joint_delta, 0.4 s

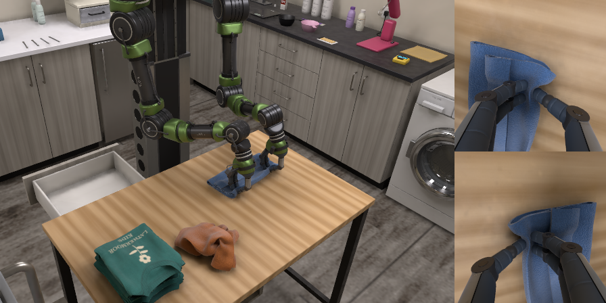R joints -24 7 101 -9 -81 -162, 486 -50 845, -20 -3 -98, -98 -8 20, 6, tips 0 -15 147, 12 9 148, -12 8 148. L joints -14 0 109 -13 -83 -156, 463 142 843, -21 -2 -98, 96 20 -21, 7, tips 0 12 144, 12 -12 147, -12 -13 146. Torso joints 637. Base. Camera 1402 -923 1851, -62 55 -56, 64 77 5

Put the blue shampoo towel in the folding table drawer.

R499496516497492504494t500525488i500479491m500482490 L501495517503494498493t500481491i500517492m500516493 B500500500
